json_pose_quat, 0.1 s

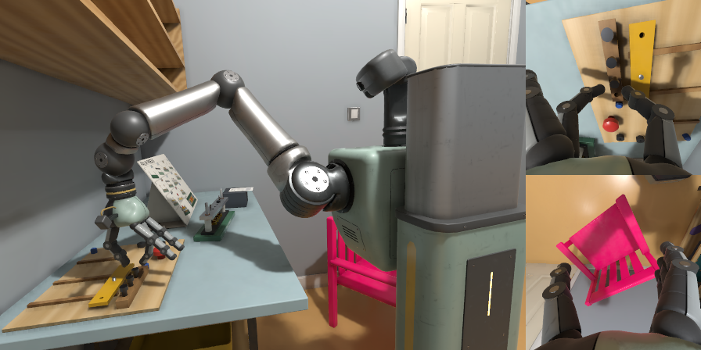R 485 -429 134, 0 0 -100, 0 100 0, 126, tips 0 -75 145, 23 74 147, 0 74 147, -23 74 147. L 143 640 71, -2 -4 -100, 33 94 -5, 24, tips 0 22 145, 23 -102 129, 0 -20 146, -23 -103 129. Base. Camera -491 492 338, 95 -26 -15, -27 -96 -6
{"right": {"position": [0.485, -0.429, 0.134], "rotation": [0.001, 0.000, -1.000, 0.000], "gripper": 0.126, "thumb": [0.000, -0.075, 0.145], "index": [0.023, 0.074, 0.147], "middle": [0.000, 0.074, 0.147], "ring": [-0.023, 0.074, 0.147]}, "left": {"position": [0.143, 0.640, 0.071], "rotation": [0.006, -0.167, -0.986, 0.023], "gripper": 0.024, "thumb": [0.000, 0.022, 0.145], "index": [0.023, -0.102, 0.129], "middle": [0.000, -0.020, 0.146], "ring": [-0.023, -0.103, 0.129]}, "base": [0.000, 0.000, 0.000]}

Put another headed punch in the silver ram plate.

{"right": {"rotation": [0.001, 0.000, -1.000, -0.001]}, "left": {"position": [0.142, 0.640, 0.060], "index": [0.023, -0.101, 0.130], "middle": [0.000, -0.021, 0.146], "ring": [-0.023, -0.102, 0.130]}}
